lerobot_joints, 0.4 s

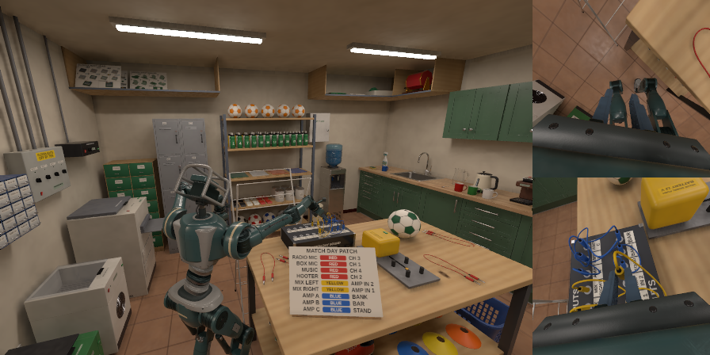R joints 105 33 -119 41 -103 60 -119, 714 -489 207, 49 -49 -72, -72 -69 -1, 13. L joints 120 38 -99 134 -72 80 -104, 302 101 185, 9 -3 -100, -29 -96 0, 30. Torso joints 389. Base. Camera -771 -791 862, 86 45 -23, 46 -89 -1
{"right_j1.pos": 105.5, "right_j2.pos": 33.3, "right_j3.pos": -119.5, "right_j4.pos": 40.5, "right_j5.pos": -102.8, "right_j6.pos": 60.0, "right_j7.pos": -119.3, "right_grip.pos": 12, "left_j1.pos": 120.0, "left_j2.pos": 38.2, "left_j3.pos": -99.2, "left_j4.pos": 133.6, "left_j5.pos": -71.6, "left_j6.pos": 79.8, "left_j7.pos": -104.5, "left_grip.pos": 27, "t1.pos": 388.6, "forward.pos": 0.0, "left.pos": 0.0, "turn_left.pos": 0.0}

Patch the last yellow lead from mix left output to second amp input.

{"right_j1.pos": 103.1, "right_j2.pos": 33.1, "right_j3.pos": -119.8, "right_j4.pos": 40.8, "right_j5.pos": -103.7, "right_j6.pos": 57.8, "right_j7.pos": -117.1, "right_grip.pos": 0, "left_j1.pos": 120.0, "left_j2.pos": 38.2, "left_j3.pos": -99.2, "left_j4.pos": 133.6, "left_j5.pos": -71.6, "left_j6.pos": 79.8, "left_j7.pos": -104.5, "left_grip.pos": 27, "t1.pos": 388.6, "forward.pos": 0.0, "left.pos": 0.0, "turn_left.pos": 0.0}
